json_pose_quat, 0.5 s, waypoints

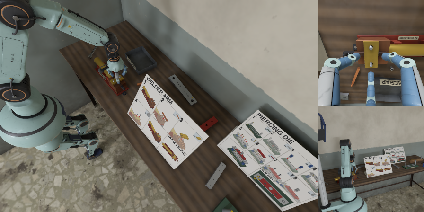R 431 -98 107, -1 0 -100, 44 90 0, 59, tips 0 -38 147, 33 19 147, -33 19 147. Base. Camera 213 -737 930, 32 36 -88, 81 -59 6
{"arm": {"position": [0.431, -0.098, 0.107], "rotation": [0.007, -0.225, -0.974, 0.000], "gripper": 0.059, "thumb": [0.000, -0.038, 0.147], "index": [0.033, 0.019, 0.147], "middle": [-0.033, 0.019, 0.147]}, "base": [0.000, 0.000, 0.000]}

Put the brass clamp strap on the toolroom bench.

{"arm": {"position": [0.431, -0.098, 0.091], "rotation": [0.003, -0.226, -0.974, -0.001], "gripper": 0.053, "thumb": [0.000, -0.028, 0.147], "index": [0.034, 0.020, 0.147], "middle": [-0.027, 0.015, 0.147]}}
